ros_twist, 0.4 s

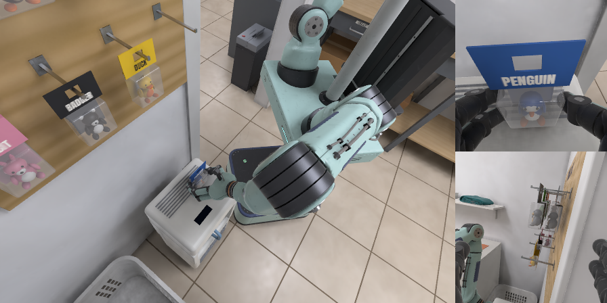R 377 -142 1424, 55 83 -7, 83 -55 8, 152, tips 0 -92 177, 15 90 178, -15 90 178. L 503 189 731, 56 -56 -61, -70 -71 0, 66, tips 0 45 177, 15 -44 178, -15 -44 178. Camera 540 574 1553, -17 -52 -84, -98 15 11

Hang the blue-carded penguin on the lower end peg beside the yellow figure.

right_twist: {linear: {x: 0.000, y: 0.000, z: 0.000}, angular: {x: 0.00, y: 0.00, z: 0.00}}
right_gripper: {position: 0.152}
right_thumb: {thumb_x: 0.000, thumb_y: 0.000, thumb_z: 0.000}
right_index: {index_x: 0.000, index_y: 0.000, index_z: 0.000}
right_middle: {middle_x: 0.000, middle_y: 0.000, middle_z: 0.000}
left_twist: {linear: {x: 0.002, y: 0.003, z: 0.052}, angular: {x: 0.00, y: 0.00, z: 0.00}}
left_gripper: {position: 0.049}
left_thumb: {thumb_x: 0.000, thumb_y: -0.028, thumb_z: -0.008}
left_index: {index_x: 0.000, index_y: 0.024, index_z: -0.002}
left_middle: {middle_x: 0.000, middle_y: 0.024, middle_z: -0.002}
